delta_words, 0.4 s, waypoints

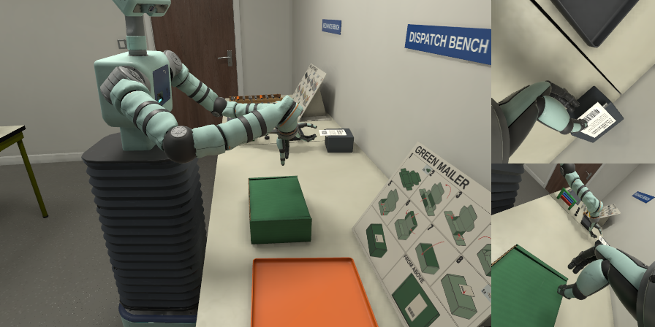R 98 422 966, -1 100 0, 17 0 99, 34, tips 13 16 105, 18 62 106, 3 63 105. L 285 503 1442, 100 5 0, 5 -100 0, 26, tips 13 -20 105, 18 -59 106, 3 -59 106. Base. Camera 585, -2 41 91, 100 5 0

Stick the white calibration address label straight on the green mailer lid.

R right 0 close 1t500500500i500500500m500500500 L right 32 down 6 near 1 tipaway 0 open 1t500500500i500500500m500500500 B500500500
